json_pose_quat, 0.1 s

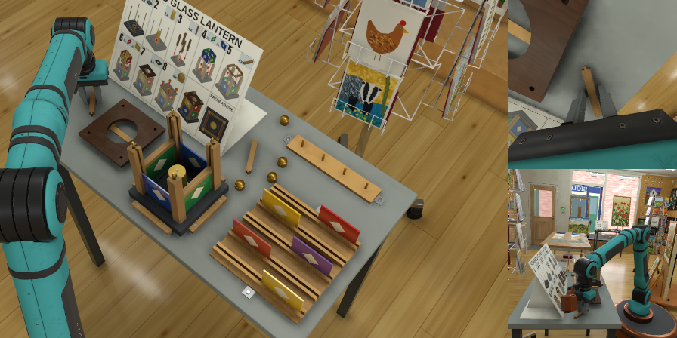R 624 529 7, 0 0 -100, -70 71 0, 25. Camera 78 -397 1172, 46 32 -83, 62 -78 4
{"arm": {"position": [0.624, 0.529, 0.007], "rotation": [0.000, 0.378, -0.926, 0.001], "gripper": 0.025}}

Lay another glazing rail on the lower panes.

{"arm": {"position": [0.624, 0.529, 0.005]}}
